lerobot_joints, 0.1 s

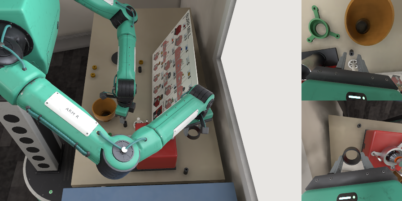R joints 63 34 -81 80 -112 80 120, 649 -213 912, 1 -1 -100, -96 -28 0, 56. L joints 49 8 -96 94 -126 84 73, 363 -74 812, -11 2 -99, 30 95 -1, 34. Torso joints 782. Base. Camera 456 -803 1887, 2 61 -79, 100 -3 0
{"right_j1.pos": 63.3, "right_j2.pos": 34.0, "right_j3.pos": -81.2, "right_j4.pos": 79.8, "right_j5.pos": -111.5, "right_j6.pos": 79.9, "right_j7.pos": 119.6, "right_grip.pos": 51, "left_j1.pos": 49.3, "left_j2.pos": 8.1, "left_j3.pos": -96.4, "left_j4.pos": 93.6, "left_j5.pos": -125.5, "left_j6.pos": 83.6, "left_j7.pos": 72.7, "left_grip.pos": 31, "t1.pos": 782.1, "forward.pos": 0.0, "left.pos": 0.0, "turn_left.pos": 0.0}

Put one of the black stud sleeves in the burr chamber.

{"right_j1.pos": 65.0, "right_j2.pos": 39.5, "right_j3.pos": -81.2, "right_j4.pos": 90.1, "right_j5.pos": -109.7, "right_j6.pos": 83.1, "right_j7.pos": 118.4, "right_grip.pos": 42, "left_j1.pos": 49.3, "left_j2.pos": 8.2, "left_j3.pos": -96.3, "left_j4.pos": 93.8, "left_j5.pos": -125.5, "left_j6.pos": 83.7, "left_j7.pos": 72.8, "left_grip.pos": 31, "t1.pos": 781.0, "forward.pos": 0.0, "left.pos": 0.0, "turn_left.pos": 0.0}
